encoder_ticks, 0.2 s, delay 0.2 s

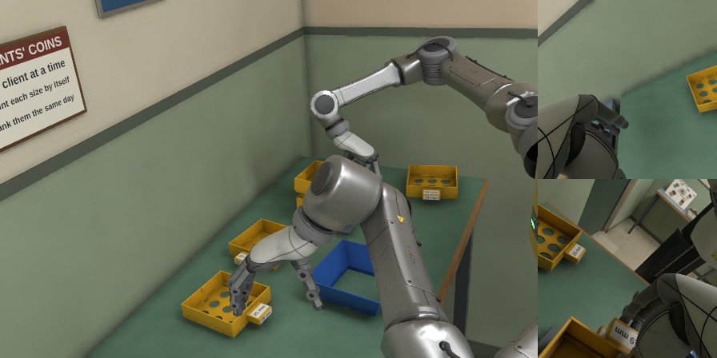R joints 70 87 -81 92 -60 99 37, 460 -426 118, 9 1 -100, -94 33 -8, 32, tips 14 25 134, 25 73 136, 7 74 135, -11 46 60. L joints 65 67 -45 135 63 -94 76, 580 215 241, 0 0 -100, -100 0 0, 104, tips 9 10 133, 25 -112 135, 6 -113 135, -11 -113 131. Torso joints 638. Base. Camera 438 927 807, 17 -88 -44, -98 -14 -10
2844,3034,1131,3096,1369,3173,2465,32,14,25,134,25,73,136,7,74,135,-11,46,60,2792,2816,1533,3582,2764,978,2911,104,9,10,133,25,-112,135,6,-113,135,-11,-113,131,638,0,0,2048

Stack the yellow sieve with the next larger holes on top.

2837,3039,1130,3102,1366,3165,2462,18,16,68,116,23,50,128,6,54,127,-11,46,60,2792,2816,1533,3582,2764,978,2912,104,9,10,133,25,-112,135,6,-113,135,-11,-113,131,638,0,0,2048
